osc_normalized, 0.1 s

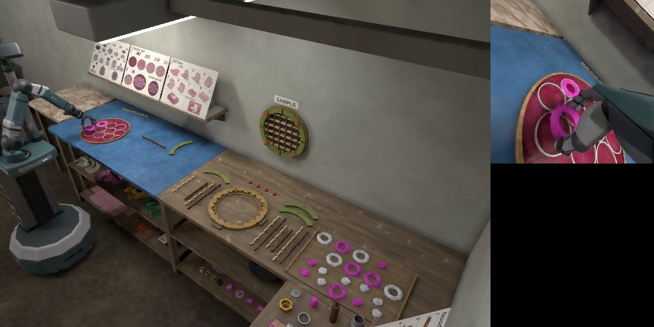R -50 535 58, 0 0 -100, -18 98 0, 66, tips 15 7 124, 24 88 125, 6 89 126. Base. Camera 2306 -547 1393, -50 63 -59, 79 62 -1

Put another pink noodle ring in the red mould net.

[0.000, -0.004, -0.013, 0.000, 0.000, 0.000, -0.07, 0.000, 0.000, 0.000, 0.000, 0.000, 0.000, 0.000, 0.000, 0.000, 0.000, 0.000, 0.000]
